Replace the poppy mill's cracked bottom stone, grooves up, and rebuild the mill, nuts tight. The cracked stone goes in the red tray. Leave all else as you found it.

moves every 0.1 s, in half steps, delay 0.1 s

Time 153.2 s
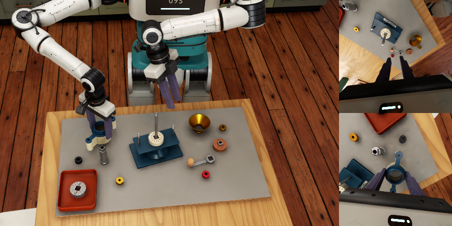C548 R450798487500600500419500559068e392708530 L518749479529594484546500589031e571675505

L554558510503418512500e558530493
L552564511501418512500
L551564509496418511500
L551562509494418512500
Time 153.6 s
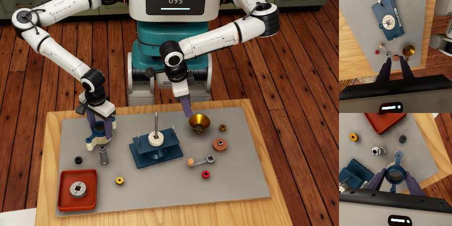C548 R450798487500600500419500559068e392708530 L530762482524597504483500599031e584681503

L551564507494418512500
L550564505494416510500
L552564502492416508500
L551564500489418507500
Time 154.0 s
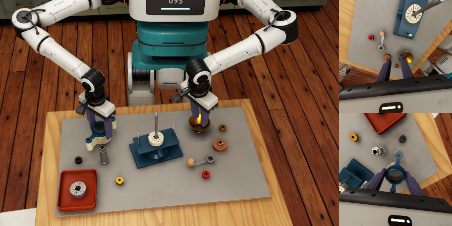C548 R450798487500600500419500559068e392708530 L542776483510599512427500569031e600688505

L551562500489418505500e559516525
L553562500488418503500
L551558500488422501500
L545550500491432498500
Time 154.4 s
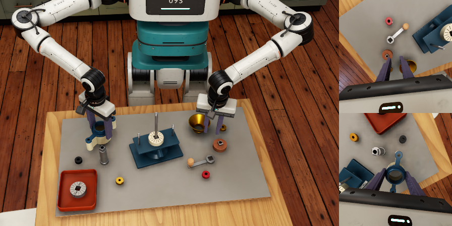C548 R450797487500600500419500559068e392708530 L553790483500600506401499512031e614693511

L537540500493446497500
L525528500494464499500
L515516501496478499500
L508506500
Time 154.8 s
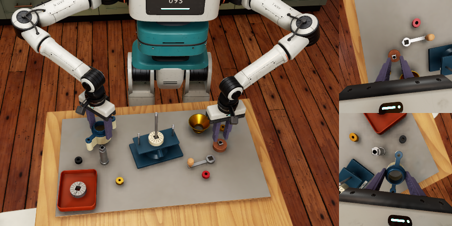C548 R450798487500600500419500559068e392708530 L561799483499600501404499470031e620697514

L502502500500498500500
hold
hold
L500506500
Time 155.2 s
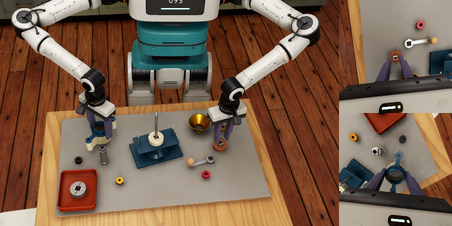C548 R450798487500600500419500559068e392708530 L562800483499600500406499466031e621697515

L500514500
L500522500
L500526500
L500522500
